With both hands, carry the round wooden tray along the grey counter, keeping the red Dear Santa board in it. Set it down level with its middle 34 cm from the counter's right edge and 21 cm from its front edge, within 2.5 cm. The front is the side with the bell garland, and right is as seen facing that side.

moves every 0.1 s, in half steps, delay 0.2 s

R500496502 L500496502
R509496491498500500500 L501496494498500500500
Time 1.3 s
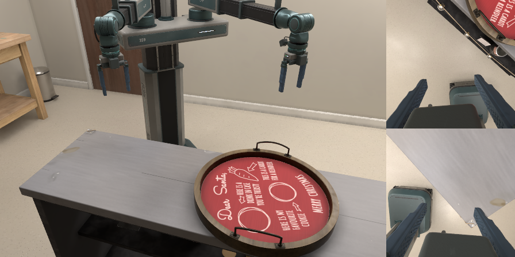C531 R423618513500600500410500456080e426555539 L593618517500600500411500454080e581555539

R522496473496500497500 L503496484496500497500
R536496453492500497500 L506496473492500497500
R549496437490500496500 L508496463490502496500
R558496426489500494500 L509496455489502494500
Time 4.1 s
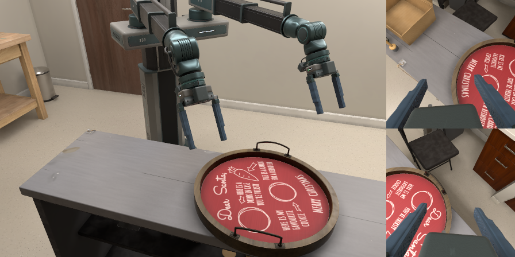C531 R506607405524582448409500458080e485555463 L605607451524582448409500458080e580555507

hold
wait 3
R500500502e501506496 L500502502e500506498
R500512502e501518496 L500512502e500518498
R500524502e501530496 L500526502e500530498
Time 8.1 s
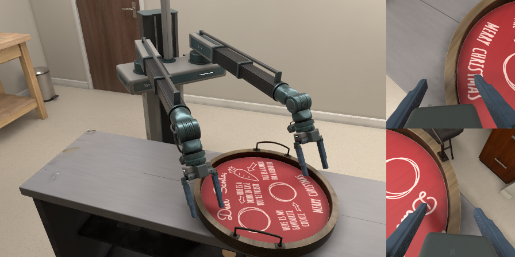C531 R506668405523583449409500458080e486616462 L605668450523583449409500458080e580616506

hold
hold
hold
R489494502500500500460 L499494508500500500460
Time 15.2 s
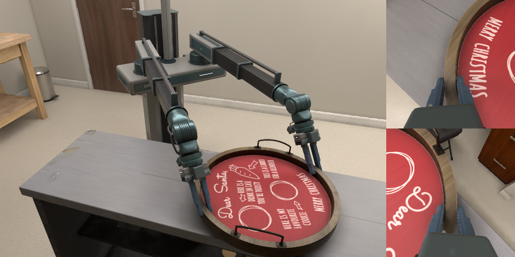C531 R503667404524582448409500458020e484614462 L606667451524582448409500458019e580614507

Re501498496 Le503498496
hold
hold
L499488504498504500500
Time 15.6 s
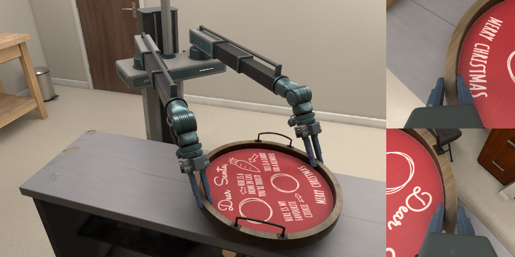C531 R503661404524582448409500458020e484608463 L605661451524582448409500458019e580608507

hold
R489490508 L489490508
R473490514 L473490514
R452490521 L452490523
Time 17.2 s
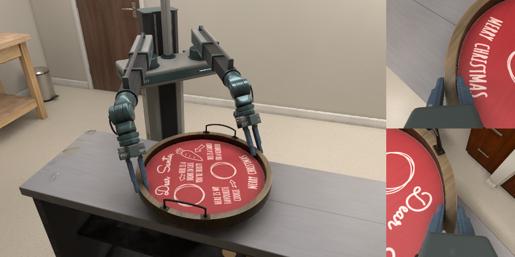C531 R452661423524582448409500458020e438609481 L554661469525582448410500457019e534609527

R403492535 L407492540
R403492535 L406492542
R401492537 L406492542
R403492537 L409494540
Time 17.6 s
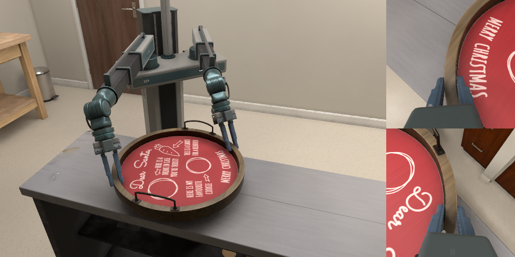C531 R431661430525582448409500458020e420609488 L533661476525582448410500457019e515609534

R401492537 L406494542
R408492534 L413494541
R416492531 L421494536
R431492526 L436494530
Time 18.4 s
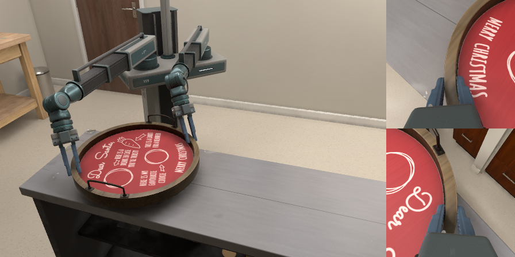C531 R394661444525582448409500458020e388609500 L495660489525582448410500457019e484609547

hold
R498492500
hold
hold
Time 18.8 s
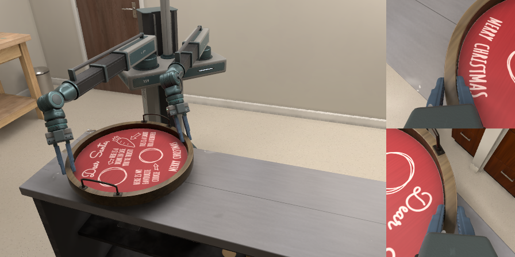C531 R390661445524582448409500458020e385609501 L491661491525582448410500457019e481609548

R498498500e498510498 L503500507e503510505
R498512500e498526498 L503514507e503526505
R498528500e499536494 L505530505e506536501
R498536498e501542494 L505538505e506542499
R500534498e499542496 L505534505e506542503
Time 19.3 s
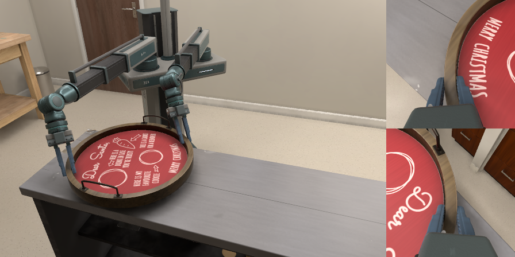C531 R390664445524582448409500458020e385611502 L491664491525582448410500457019e481611549

R498522500e498534498 L505524505e505534505
Re501518494 Le506518501
R498496500
hold
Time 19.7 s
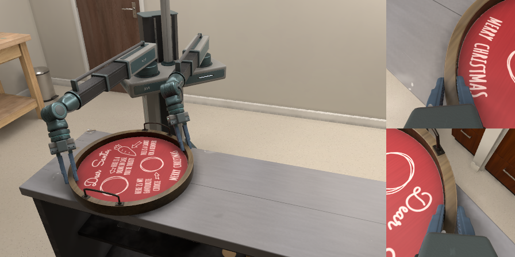C531 R390671445524581447409500458020e385619502 L491671491524582448409500457019e481619548

hold
R498500498502502500540 L505500505500502500540
R498500500502502500540 L503500507500502500540
R498500500502502500540 L503500505500502500540
R498500500502500500540 L503500505500502500540
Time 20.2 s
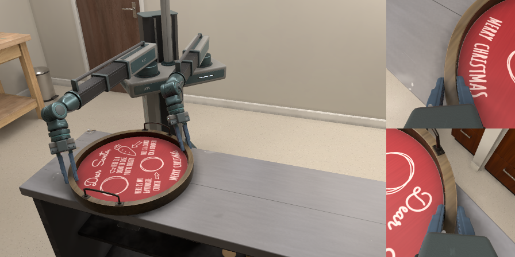C531 R390671445524581447409500458020e385619502 L491671491525582448410500457019e481619548

R502498500500500500540 L504498503500502500540
R504496503500500500535 L504496503500502500537
L502496502
hold
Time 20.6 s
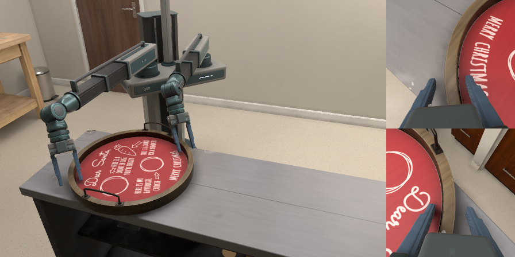C531 R389671445524582448409500458059e384620501 L492671491524582448409500458057e481620549

hold
hold
hold
hold
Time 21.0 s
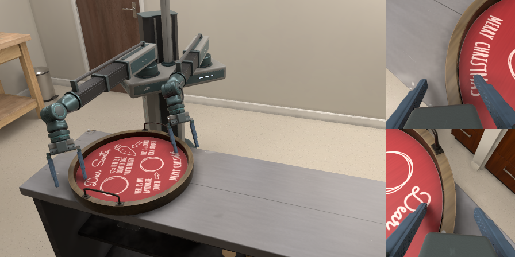C531 R390672445524582448409500458080e385620501 L492671491524582448409500458079e481620549

hold
L501496504
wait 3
R500492502 L502494502
R500482502e502488500 L502484502e500488500
R500468502e502474500 L502470502e500474500
R502454502e502462502 L502454502e500462502
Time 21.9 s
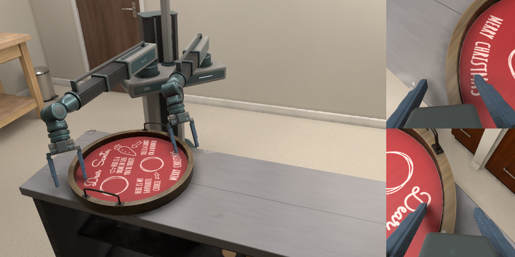C531 R390671445524582448409500458080e385620501 L492671492524582448409500458079e481620549

R502442502e499456506 L502442502e497456506
R502436502e499456508 L500438502e497456508
R500440502e499456506 L500442502e497456506
R500444502e500458502 L500446502e500458502
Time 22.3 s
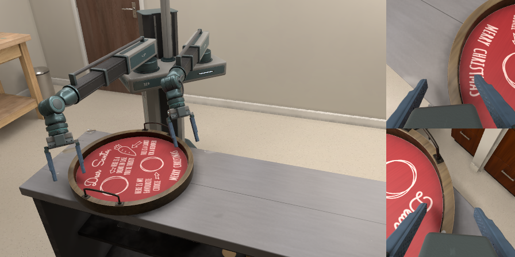C531 R390663445525581447409500458080e385612501 L492663492524581447409500458079e481612550

R500446502e502458502 L502446502e500458502
R502444502e502456502 L502444502e500456502
R502448502e502458500 L502448502e500458500
R502458502e505458495 L500458502e501458494
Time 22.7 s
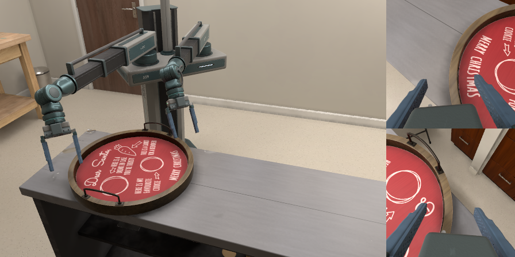C531 R390653445525581447409500458080e384602502 L492653492525581447409500458079e481602550

R502472502e503474494 L502474502e501474494
hold
hold
hold
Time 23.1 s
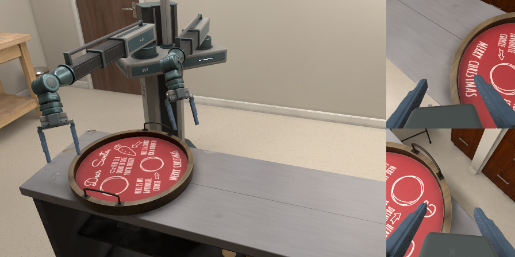C531 R390645445524582448409500458080e385593501 L492645492524582448409500458079e481593549

hold
hold
hold
hold
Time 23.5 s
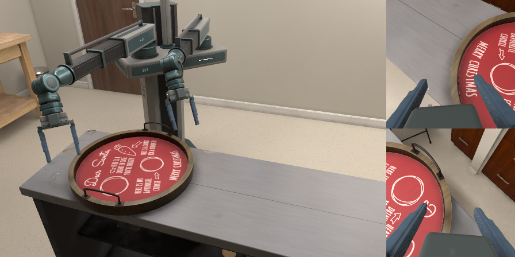C531 R390645445524582448409500458080e385593501 L492645492524582448409500458079e482593549

hold
hold
hold
hold
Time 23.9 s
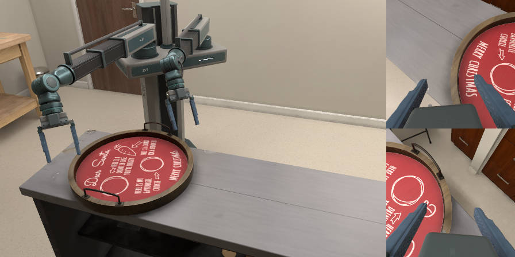C531 R390645445524582448409500458080e385593501 L492645492524582448409500458079e482593549

hold
hold
hold
hold
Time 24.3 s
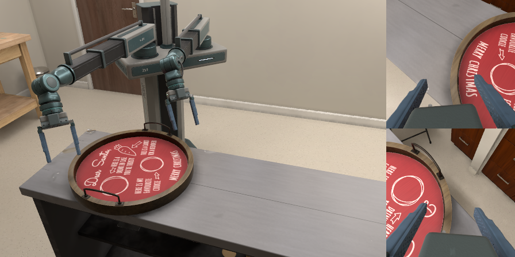C531 R390645445524582448409500458080e385593501 L492645492524582448409500458079e482593549

done
